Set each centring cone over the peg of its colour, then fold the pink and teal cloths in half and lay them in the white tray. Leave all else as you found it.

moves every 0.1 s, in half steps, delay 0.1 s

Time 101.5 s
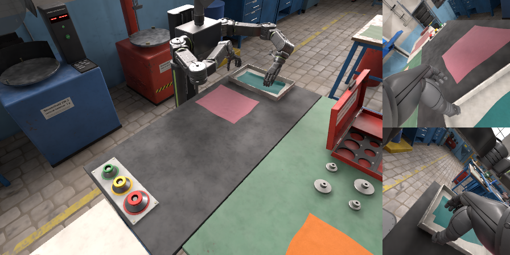C544 R560681581502600501577498563063t513501605i518577605m503577606r489577603l478576591e501644502 L607681533498600498568502573062t512498605i517423606m503423606r489422602l477422591e620641623

B500497500
R497500500 B500487500
B500472500
B500457501
B500446501
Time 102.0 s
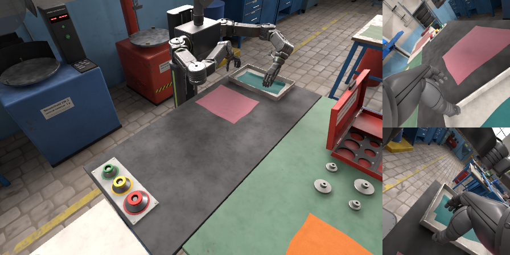C544 R558681578501600501577499564063t513501605i518577605m503577605r489577603l478576591e498644499 L604681531498600498568503573062t512498605i517423606m503423606r489422602l477422591e617642619

B500439501
B500437501
B500438501
B500443500
B500452500
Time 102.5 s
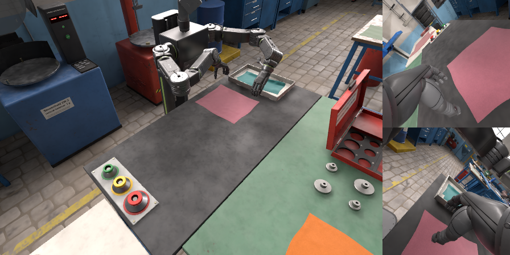C544 R536681556502600501577498564063t513501605i518577605m503577606r489577603l478576591e477644478 L582681509498600498568502573062t512498605i517423606m503423606r489422602l477422591e596642599

B500464500
B500479500
hold
hold
hold
